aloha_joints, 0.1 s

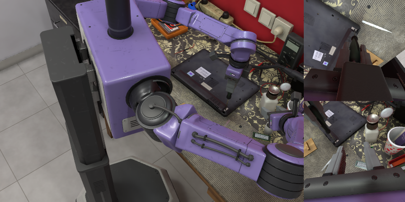R joints 112 57 37 103 4 -35 87, 512 -169 177, 20 79 -58, 97 -24 0, 42. L joints 61 16 108 96 19 126 160, 447 -11 164, 0 0 -100, -75 -66 0, 23. Torso joints 786. Base. Camera -107 -685 1096, 21 59 -78, 94 -34 -1
[1.068, 0.277, 1.885, 1.676, 0.326, 2.202, 2.792, 0.25, 1.946, 0.998, 0.648, 1.792, 0.072, -0.617, 1.512, 0.44, 0.786, 0.000, 0.000, 0.000]

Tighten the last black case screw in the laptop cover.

[1.068, 0.274, 1.886, 1.670, 0.325, 2.200, 2.793, 0.00, 1.946, 0.998, 0.648, 1.792, 0.072, -0.617, 1.512, 0.44, 0.786, 0.000, 0.000, 0.000]
